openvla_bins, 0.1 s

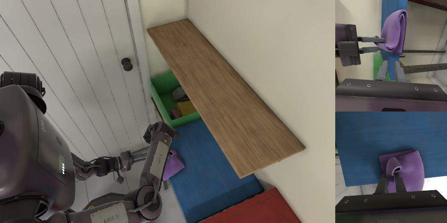R -8 210 1047, 25 56 79, 35 71 -61, 19. L -112 224 1058, 90 -14 40, -21 67 71, 18. Base. Camera 1800, -5 -61 -79

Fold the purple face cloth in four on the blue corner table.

127 127 129 128 128 128 106 128 128 128 128 128 128 42 128 128 128
